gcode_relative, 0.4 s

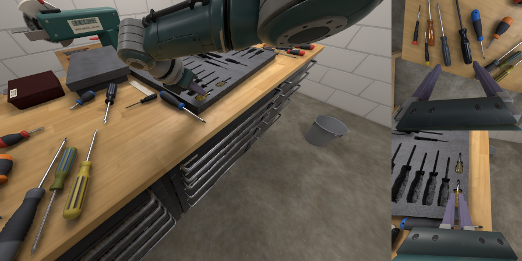R 418 -313 51, 6 -71 -70, -100 -8 0, 7. L 388 298 124, 8 -3 -100, 42 -91 6, 80. Camera 158 -53 283, 48 -44 -75, -68 -74 0

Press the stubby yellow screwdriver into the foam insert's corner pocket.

T1 G91 G1 X-11.0 Y3.2 Z39.8 A-0.3 B0.1 C0.0 S47.0
